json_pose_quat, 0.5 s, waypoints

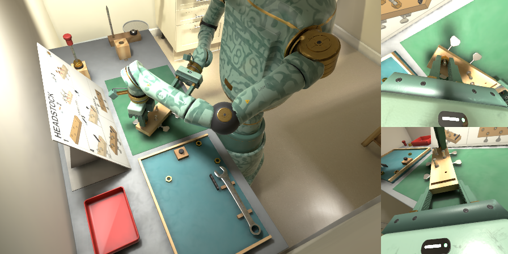R 354 -64 25, 79 51 -34, 54 -84 0, 63. L 529 36 51, 0 1 -100, -61 -79 -1, 18. Base. Camera 642 603 751, -29 -54 -79, -90 42 5
{"right": {"position": [0.354, -0.064, 0.025], "rotation": [0.161, -0.784, -0.232, -0.552], "gripper": 0.063}, "left": {"position": [0.529, 0.036, 0.051], "rotation": [0.004, -0.946, 0.324, 0.000], "gripper": 0.018}, "base": [0.000, 0.000, 0.000]}

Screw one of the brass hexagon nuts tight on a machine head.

{"right": {"position": [0.354, -0.064, 0.024], "rotation": [0.162, -0.784, -0.234, -0.551], "gripper": 0.053}, "left": {"position": [0.529, 0.035, 0.052], "rotation": [0.005, -0.861, 0.508, 0.000], "gripper": 0.000}}
